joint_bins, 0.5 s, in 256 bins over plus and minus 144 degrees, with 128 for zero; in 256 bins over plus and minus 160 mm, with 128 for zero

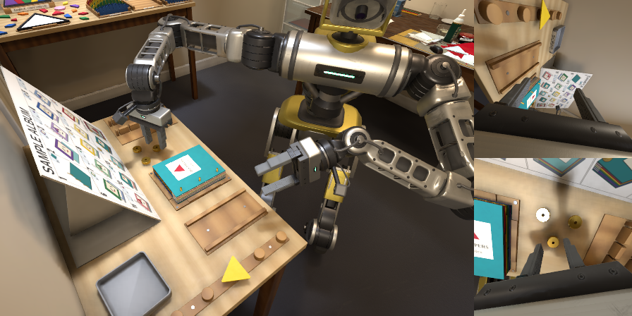R joints 100 105 -102 120 -93 90 -156, 277 -456 35, 0 0 -100, -14 -99 0, 40. L joints 60 26 -76 128 17 -52 149, 398 -105 130, 55 -77 -31, 28 -18 94, 86. Torso joints 287. Base. Camera 796 -59 582, -69 -19 -70, -30 95 4

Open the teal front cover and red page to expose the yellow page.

131 128 136 136 134 137 155 173 120 113 124 126 122 113 128 101 128 128 128 128
